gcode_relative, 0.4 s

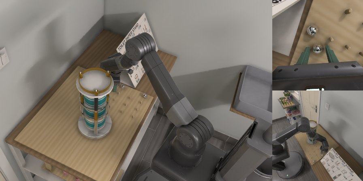R 625 -226 774, 1 0 -100, -64 77 0, 46. Base. Camera 39 702 2066, 27 -58 -76, -83 -54 11

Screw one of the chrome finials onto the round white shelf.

G91 G1 X-0.3 Y-0.3 Z-6.5 A0.0 B0.0 C0.0 S6.0
